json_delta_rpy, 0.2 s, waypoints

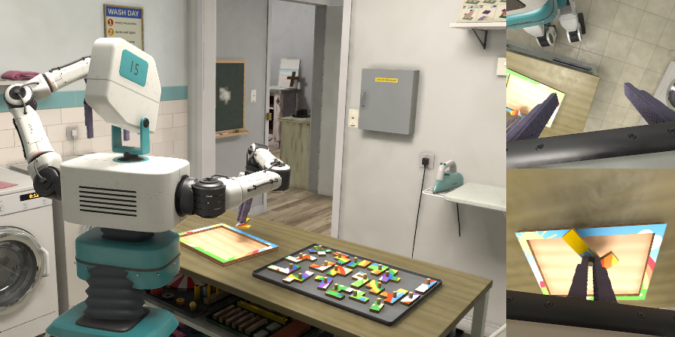R 559 -190 89, -18 19 -97, -73 -69 0, 10. L 356 236 406, 0 0 -100, 0 100 0, 128. Base. Camera -1274 -708 697, 95 25 -21, 26 -97 2

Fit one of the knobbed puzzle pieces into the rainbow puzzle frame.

{"right": {"position": {"x": 23.3, "y": 68.3, "z": 0.0}, "rotation": {"roll": 0.0, "pitch": 0.2, "yaw": -17.4}, "grip": 0.00}, "left": {"position": {"x": 0.3, "y": -0.3, "z": -0.1}}, "base": {"forward": -0.4, "left": 0.0, "turn_left": 0.0}}
